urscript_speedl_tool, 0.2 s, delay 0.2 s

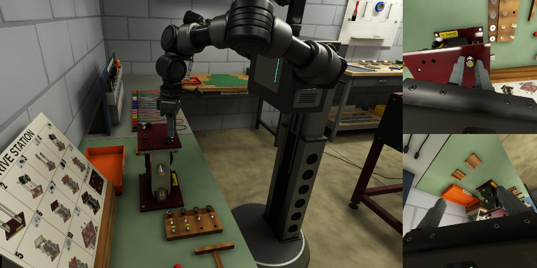R -107 271 1297, -15 88 -45, 95 0 -31, 100. L -84 353 749, 0 100 0, -11 0 -99, 22. Camera 1394, 2 43 90, 100 -4 0

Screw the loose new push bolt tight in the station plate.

speedl(in_tool([0.000, 0.000, 0.000, 0.00, 0.00, 0.00]), a=5) # right
rq_move(24) # right
speedl(in_tool([0.000, -0.002, 0.002, 0.00, 0.00, -0.01]), a=5) # left
rq_move(237) # left
